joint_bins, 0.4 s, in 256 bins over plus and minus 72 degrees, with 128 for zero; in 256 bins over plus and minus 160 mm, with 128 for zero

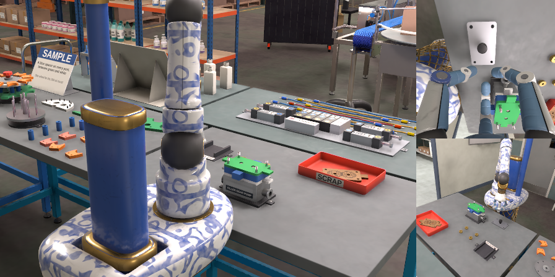R joints -37 11 1 128 -1 42 67, 329 205 134, 0 -1 -100, 87 -49 0, 28, tips 0 -26 145, 18 10 144, -17 10 144. Torso joints 579. Base. Camera -877 -813 784, 73 57 -36, 62 -79 1

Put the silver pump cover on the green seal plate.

124 138 129 128 127 118 135 69 128 127 129 132 130 130 124 130 130 128 128 128 128
